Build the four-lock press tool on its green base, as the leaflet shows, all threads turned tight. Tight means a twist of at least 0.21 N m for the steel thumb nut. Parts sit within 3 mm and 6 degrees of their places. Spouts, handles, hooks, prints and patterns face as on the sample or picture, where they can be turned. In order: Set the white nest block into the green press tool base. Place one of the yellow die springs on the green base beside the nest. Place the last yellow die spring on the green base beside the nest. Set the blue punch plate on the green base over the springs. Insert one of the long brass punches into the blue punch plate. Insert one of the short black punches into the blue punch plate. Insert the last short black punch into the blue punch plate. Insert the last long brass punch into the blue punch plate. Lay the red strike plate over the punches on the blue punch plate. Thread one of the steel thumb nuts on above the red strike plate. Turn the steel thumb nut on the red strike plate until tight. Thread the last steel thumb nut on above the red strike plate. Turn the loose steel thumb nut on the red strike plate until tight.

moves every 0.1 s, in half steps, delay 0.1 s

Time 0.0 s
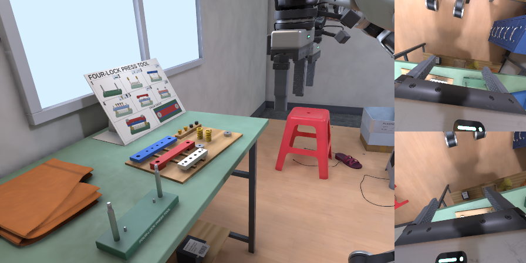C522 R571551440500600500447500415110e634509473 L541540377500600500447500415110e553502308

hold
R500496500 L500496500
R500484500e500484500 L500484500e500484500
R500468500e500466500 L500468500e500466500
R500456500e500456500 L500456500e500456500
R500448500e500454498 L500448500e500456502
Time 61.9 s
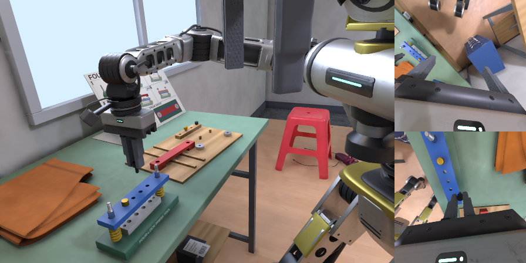C522 R458575381500600500411499545014e495515441 L511513314500600500521500402110e569476273

R501506450
R501508470
R501504486
hold
hold
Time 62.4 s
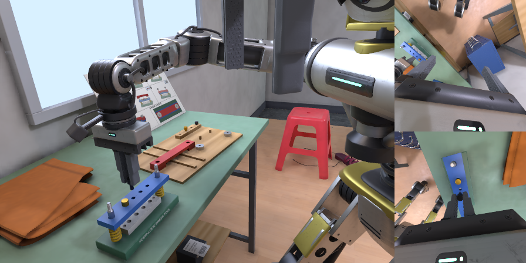C522 R458576371499600500411499545014e494516434 L511513314500600500521500402110e569476273

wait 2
R500510500
R498522500
R498526500500500498500
R500522500
R500520500
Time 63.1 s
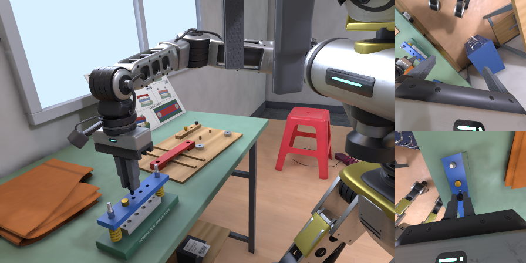C522 R458580371500600500411500545014e493519433 L511513314500600500521500402110e569476273

R500520500
R500520500
R500520502
R500514500
hold
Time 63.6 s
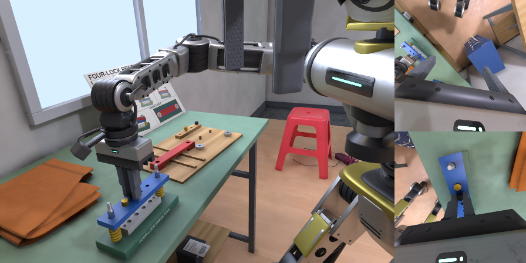C522 R458585371500600500411500545014e493521433 L511513314500600500521500402110e569476273

hold
hold
R500500500500500500514
hold
hold
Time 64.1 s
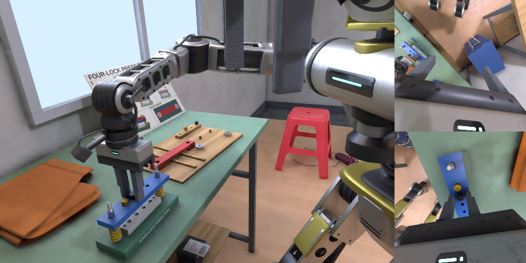C522 R458586371500600500411500545028e493521433 L511513314500600500521500402110e569476273

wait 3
R500492500
R500478502
R504464516
R510456539
R515460567
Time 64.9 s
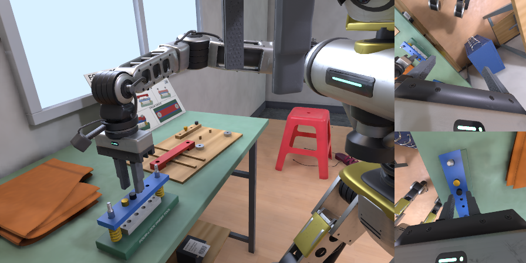C522 R459579375500600500411500545028e494518438 L511514314500600500521500402110e569476273

R519470589
R522480600
R523488602e538488593
R523494602e543496590
R525498604e547506588
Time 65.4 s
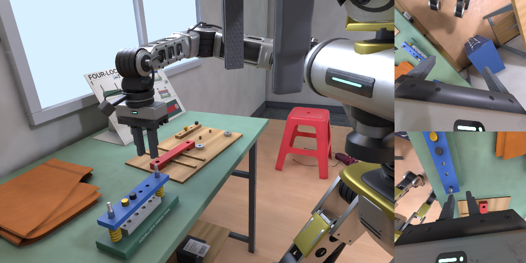C522 R464573401499600500411500545028e503515463 L511514314500600500521500402110e569476273

R525502604e553512585
R525504604e556514577
R523506602e559516570
R523506602
R523506602
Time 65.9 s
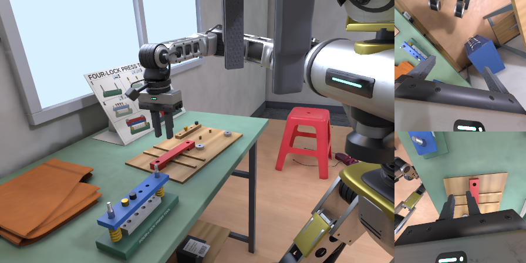C522 R471575430500600500411500545028e519519484 L511513314500600500521500402110e569476273

R523508602
R525510602
R525512602
R523512602
R523514602
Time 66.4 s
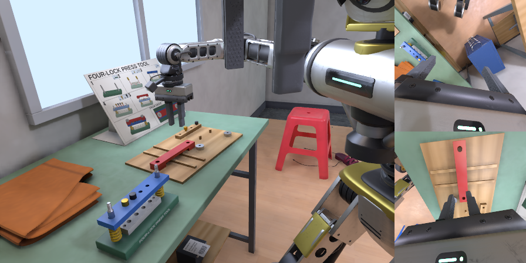C522 R477577458500600500411500545028e538527497 L511513314500600500521500402110e569476273

R523514602
R523516602
R523518602
R523520602
R522522600e543518506
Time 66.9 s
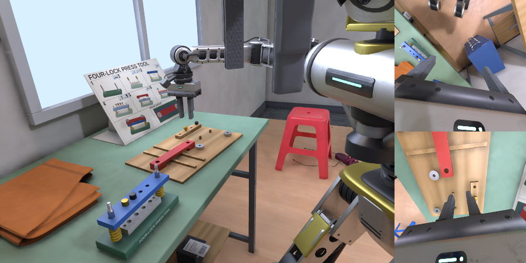C522 R483582486500600500411500545028e554532502 L511513314500600500521500402110e569476273

R522524600e536522502
R522526594e528514503
R519530583e522504502
R515530565e514502501
R508524541e506506499
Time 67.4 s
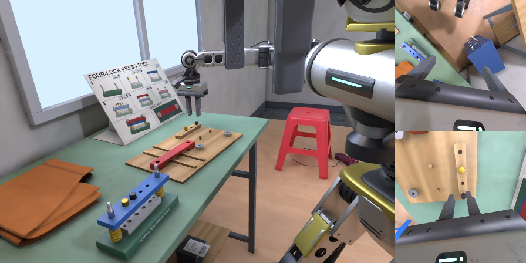C522 R489589510500600500411500545028e560535502 L511513314500600500521500402110e569476273

R504518520e504504500
R501508506e502500500
hold
R500500500
hold
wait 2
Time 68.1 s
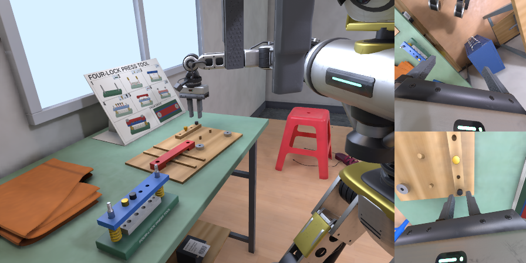C522 R489592512500600500411500545028e561535502 L511513314500600500521500402110e569476273

R500516500
R502530500
R502532500
R500526498
R500516498
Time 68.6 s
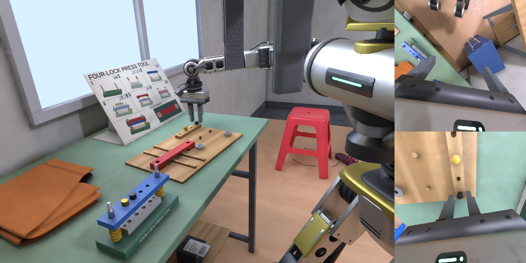C522 R489598512500600500411500545028e560535502 L511513314500600500521500402110e569476273

hold
hold
hold
R500498500500498500472
hold
R500500500
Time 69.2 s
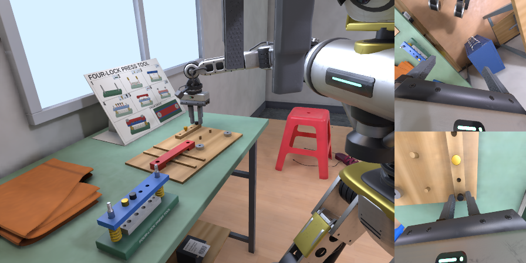C522 R490599512500600500410500544014e561535502 L511513314500600500521500402110e569476273

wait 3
R500492500
R498478500
R498466498
R495458492
R487458473
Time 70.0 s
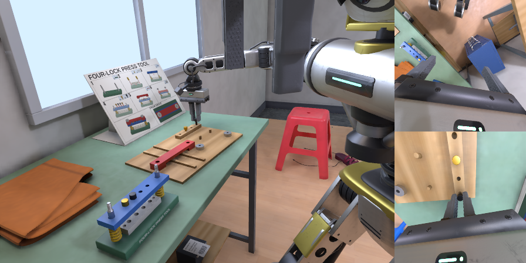C522 R489593512500600500410500544014e561535502 L511513314500600500521500402110e569476273

R474462444
R466466419
R462472407
R462476401
R464480399
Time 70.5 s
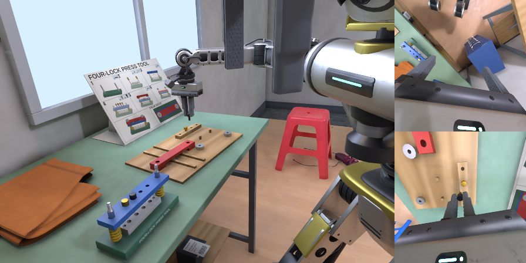C522 R481584493500600501410500544014e551531501 L511513314500600500521500402110e569476273

R465482397
R467484397
R469484397
R471486396e439474472
R473486396
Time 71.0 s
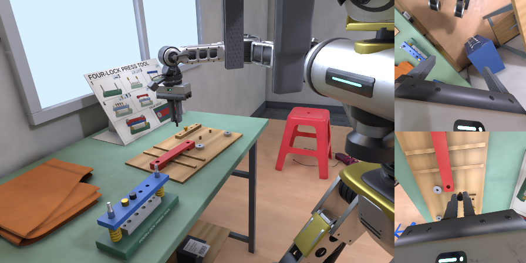C522 R473579465500600500410500544014e535526496 L511513314500600500521500402110e569476273

R473486396
R475490394
R479490394
R479490396
R481490395e440476440
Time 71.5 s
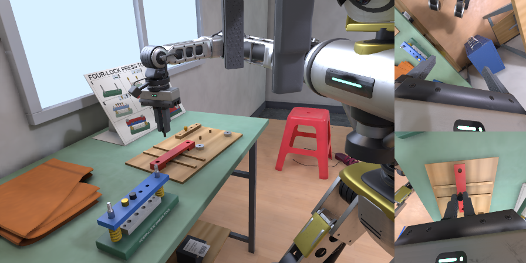C522 R466576436500600500410500544014e517520483 L511513314500600500521500402110e569476273

R483492393e443476435
R485492393e445482429
R487494393e448486425
R489494393e454486420
R491496392
